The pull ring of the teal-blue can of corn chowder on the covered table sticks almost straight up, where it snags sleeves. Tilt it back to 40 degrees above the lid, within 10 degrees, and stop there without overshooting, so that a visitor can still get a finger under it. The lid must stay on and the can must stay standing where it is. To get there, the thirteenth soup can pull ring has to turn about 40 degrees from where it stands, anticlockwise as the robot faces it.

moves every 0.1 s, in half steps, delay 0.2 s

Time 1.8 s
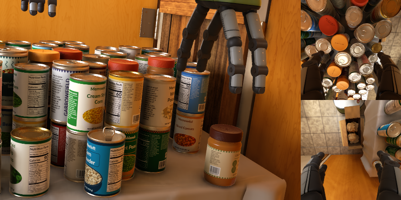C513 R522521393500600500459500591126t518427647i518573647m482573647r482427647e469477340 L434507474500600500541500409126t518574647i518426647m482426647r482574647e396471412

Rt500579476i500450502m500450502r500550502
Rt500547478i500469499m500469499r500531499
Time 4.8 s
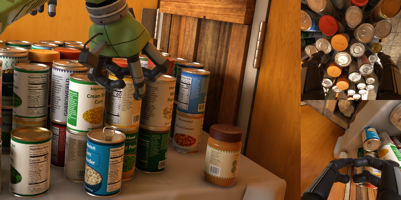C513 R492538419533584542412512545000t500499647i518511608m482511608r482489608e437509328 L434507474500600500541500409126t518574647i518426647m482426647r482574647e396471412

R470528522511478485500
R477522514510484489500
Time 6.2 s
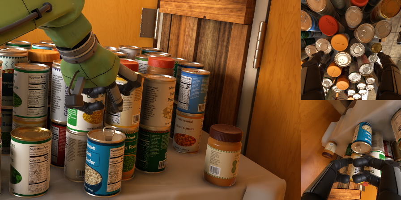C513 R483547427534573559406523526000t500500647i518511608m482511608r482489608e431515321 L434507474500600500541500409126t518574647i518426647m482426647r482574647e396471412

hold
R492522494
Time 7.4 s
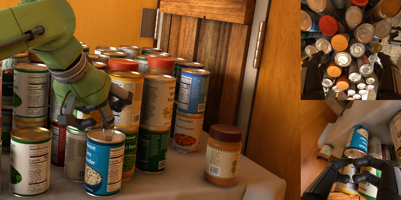C513 R480556430534573559406523526000t500500647i518511608m482511608r482489608e430515322 L434507474500600500541500409126t518574647i518426647m482426647r482574647e396471412

R496506507t501501500
R497504505
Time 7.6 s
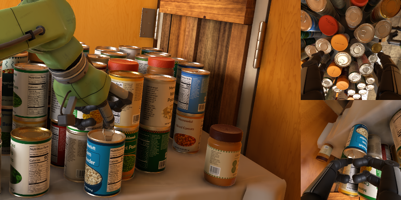C513 R480556431534573559406523526000t500500647i518511608m482511608r482489608e430515322 L434507474500600500541500409126t518574647i518426647m482426647r482574647e396471412

R499502502
R498500500t500501499
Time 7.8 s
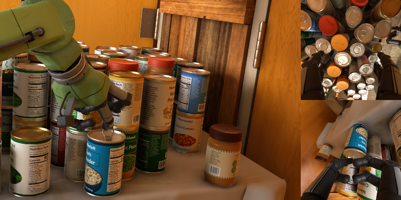C513 R480557432534573559406523526000t500499647i518511608m482511608r482489608e430515323 L434507474500600500541500409126t518574647i518426647m482426647r482574647e396471412

hold
hold
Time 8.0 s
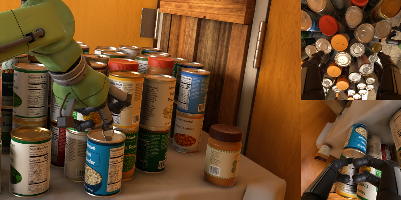C513 R480557433534573559406523526000t500500647i518511608m482511608r482489608e430514324 L434507474500600500541500409126t518574647i518426647m482426647r482574647e396471412

R503486481
R508470459
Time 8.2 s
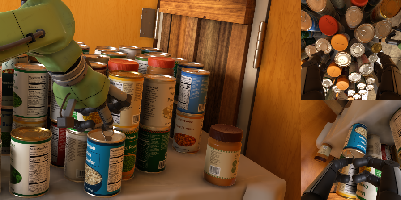C513 R479557433534573559406523526000t500500647i518511608m482511608r482489608e430514324 L434507474500600500541500409126t518574647i518426647m482426647r482574647e396471412

R511452439
R510440427
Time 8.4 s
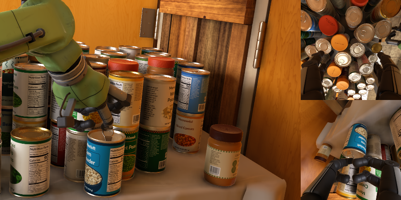C513 R480556432534573559406523526000t500501646i518511608m482511608r482489608e430515323 L434508474500600500541500409126t518574647i518426647m482426647r482574647e396471412

R508430424t500500501
R504428427
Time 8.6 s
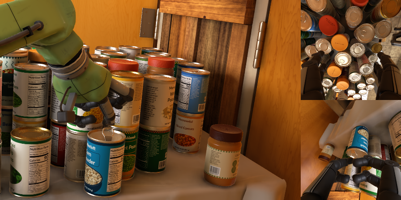C513 R481552426534573559406523526000t500501646i518511608m482511608r482489608e429516318 L434508474500600500541500409126t518574647i518426647m482426647r482574647e396471412

R500440444
R499460463
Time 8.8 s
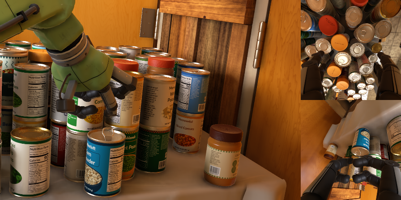C513 R482545418534573559406523526000t500501646i518511608m482511608r482489608e428518313 L434507474500600500541500409126t518574647i518426647m482426647r482574647e396471412

R498480482
hold
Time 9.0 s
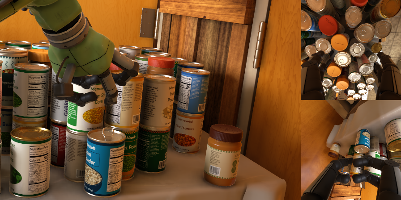C513 R482538412534573559406523526000t500500647i518511608m482511608r482489608e427518310 L434507474500600500541500409126t518574647i518426647m482426647r482574647e396471412

hold
hold
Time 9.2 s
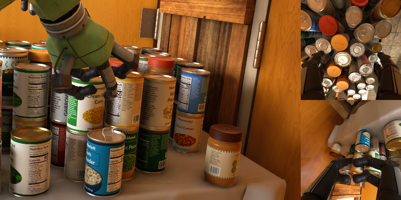C513 R482536410534573559406523526000t500501647i518511608m482511608r482489608e427518309 L434507474500600500541500409126t518574647i518426647m482426647r482574647e397471412

hold
hold
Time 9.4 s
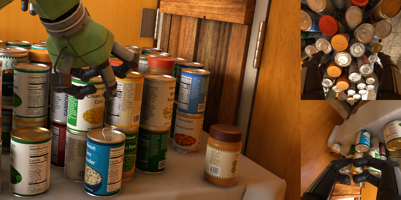C513 R482536410534573559406523526000t500501647i518511608m482511608r482489608e427518309 L434508474500600500541500409126t518574647i518426647m482426647r482574647e397471412

hold
hold
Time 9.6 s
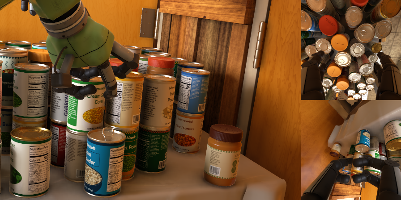C513 R482536410534573559406523526000t500501647i518511608m482511608r482489608e427518309 L434507474500600500541500409126t518574647i518426647m482426647r482574647e396471412

R500498498
hold
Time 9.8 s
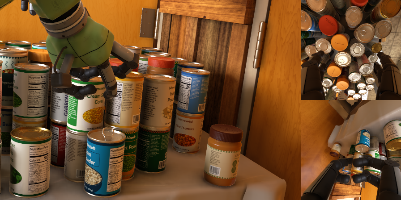C513 R482536410534573559406523526000t500501647i518511608m482511608r482489608e427518309 L434507474500600500541500409126t518574647i518426647m482426647r482574647e396471412

hold
hold
